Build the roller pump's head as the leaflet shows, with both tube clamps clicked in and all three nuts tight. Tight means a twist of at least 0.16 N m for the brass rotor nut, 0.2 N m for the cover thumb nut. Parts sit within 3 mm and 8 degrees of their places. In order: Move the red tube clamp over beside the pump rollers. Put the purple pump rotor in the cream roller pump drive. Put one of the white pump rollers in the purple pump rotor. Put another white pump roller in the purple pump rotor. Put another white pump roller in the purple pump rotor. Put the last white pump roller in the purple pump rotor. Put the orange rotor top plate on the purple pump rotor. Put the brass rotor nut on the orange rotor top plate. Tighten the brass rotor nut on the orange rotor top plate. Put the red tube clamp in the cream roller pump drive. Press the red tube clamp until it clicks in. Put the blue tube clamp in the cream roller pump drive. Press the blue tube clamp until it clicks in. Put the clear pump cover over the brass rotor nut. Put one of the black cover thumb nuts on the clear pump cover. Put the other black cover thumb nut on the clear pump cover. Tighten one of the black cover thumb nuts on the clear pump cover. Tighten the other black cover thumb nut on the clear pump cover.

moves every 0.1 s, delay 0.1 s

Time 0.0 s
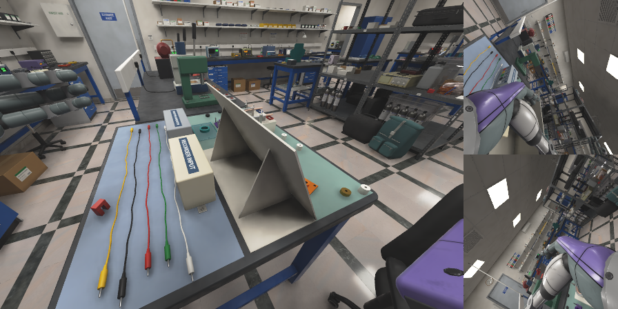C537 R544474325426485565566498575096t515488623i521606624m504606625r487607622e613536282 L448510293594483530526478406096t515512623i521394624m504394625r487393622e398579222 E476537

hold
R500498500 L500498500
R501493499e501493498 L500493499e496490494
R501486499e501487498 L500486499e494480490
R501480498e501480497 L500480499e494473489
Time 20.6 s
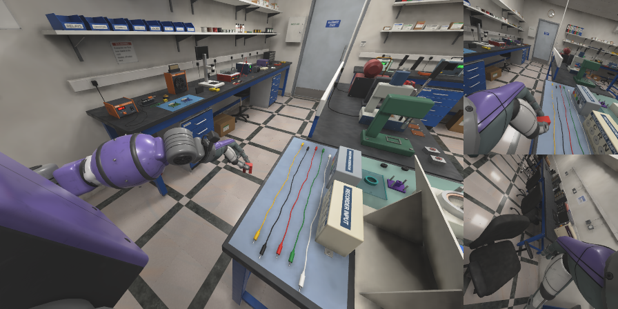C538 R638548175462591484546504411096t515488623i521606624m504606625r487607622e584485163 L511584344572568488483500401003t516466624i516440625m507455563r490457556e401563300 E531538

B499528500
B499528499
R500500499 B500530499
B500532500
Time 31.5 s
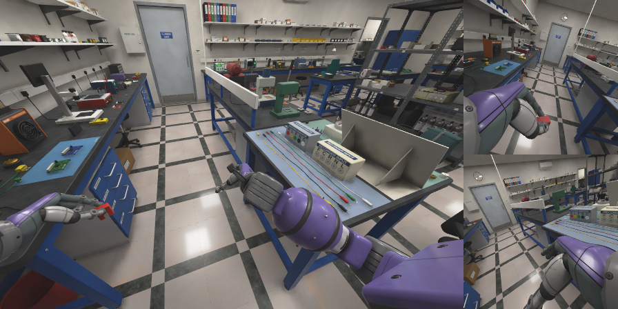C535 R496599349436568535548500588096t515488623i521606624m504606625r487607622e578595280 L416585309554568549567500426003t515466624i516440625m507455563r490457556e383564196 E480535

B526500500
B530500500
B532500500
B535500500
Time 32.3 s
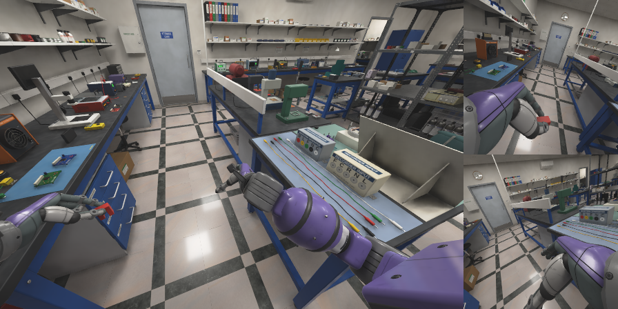C535 R496599349436568535548500588096t515488623i521606624m504606625r487607622e579595278 L416585309554568549567500426003t515466624i516440625m507455563r490457556e384564194 E480535

B552500500
B555500500
B558500500
B561500500
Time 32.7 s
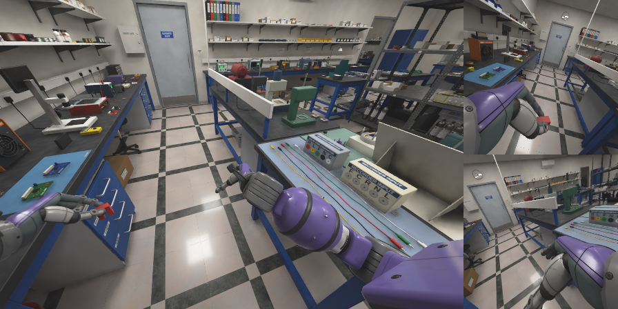C535 R496599349436568535548500588096t515488623i521606624m504606625r487607622e579595278 L416585309554568549567500426003t515466624i516440625m507455563r490457556e384564194 E480535

B562500500
B564500500
B566500501
B568500501
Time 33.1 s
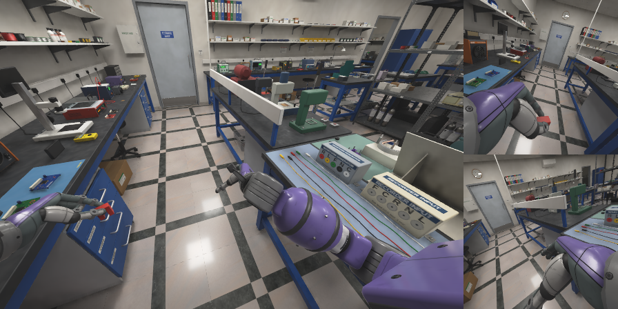C535 R496599349436568535548500588096t515488623i521606624m504606625r487607622e579595277 L416585309554568549567500426003t515466624i516440625m507455563r490457556e384564193 E480535

B571500500
B573500500
B575500500
B575500500
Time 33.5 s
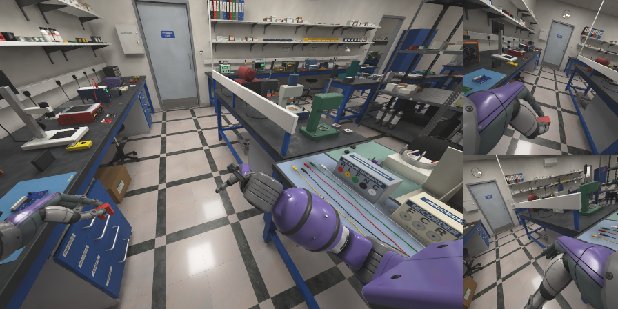C535 R496599349436568535548500588096t515488623i521606624m504606625r487607622e579595277 L416585309554568549567500426003t515466624i516440625m507455563r490457556e384564193 E480535

B578500500
B578501501
B579501501
B578500500
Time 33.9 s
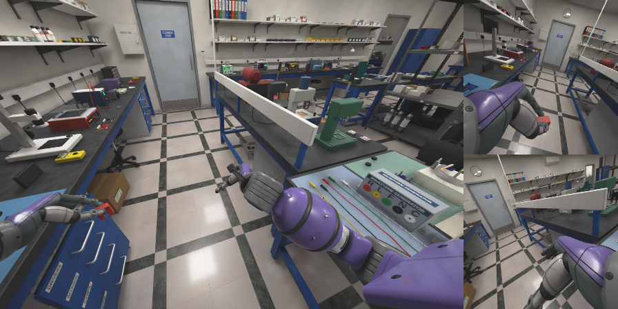C535 R496599349436568535548500588096t515488623i521606624m504606625r487607622e580595276 L416585309554568549567500426003t515466624i516440625m507455563r490457556e384564192 E480535

B579500500
B579500500
B579500501
B579500501
